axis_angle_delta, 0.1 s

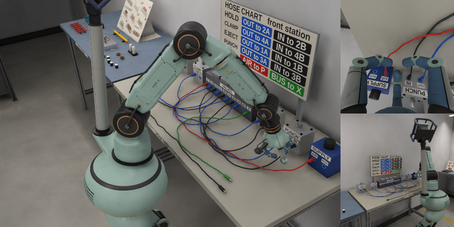R 429 -331 83, 27 -12 -95, 40 92 0, 24, tips 0 -20 133, 17 10 132, -18 10 133. Base. Camera -381 -1052 1004, 37 74 -56, 87 -48 -7

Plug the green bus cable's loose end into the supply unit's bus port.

position: -2.6 1.3 0.1; rotation: 0.07 0.14 -0.99 8.9; gripper: 2.4; thumb: 0.0 0.0 0.0; index: 0.0 0.0 0.0; middle: 0.0 0.0 0.0
base: 0.0 0.0 0.0
